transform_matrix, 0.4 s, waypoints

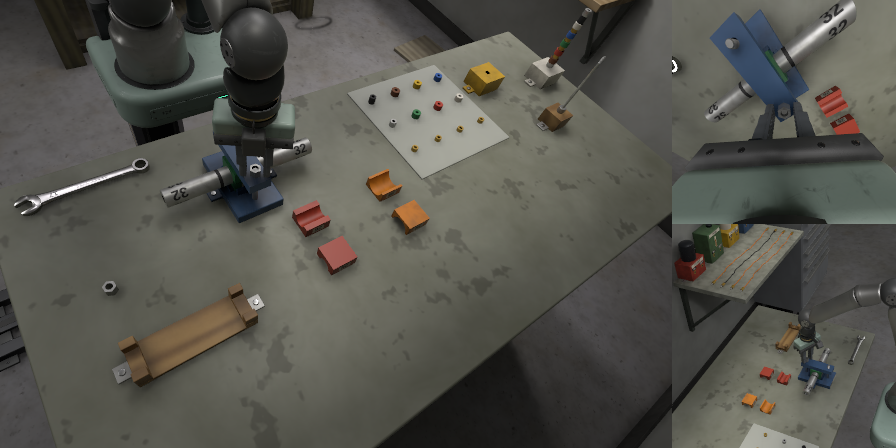R 475 18 103, 0 0 -100, 50 87 0, 27. Camera 861 -184 631, -37 41 -83, 54 82 17
matrix: -0.868 0.497 0.003 0.475 0.497 0.868 0.003 0.018 -0.002 0.004 -1.000 0.103; gripper: 0.027

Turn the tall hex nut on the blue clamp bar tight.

matrix: -0.407 0.914 0.004 0.475 0.914 0.407 0.000 0.018 -0.002 0.004 -1.000 0.103; gripper: 0.015
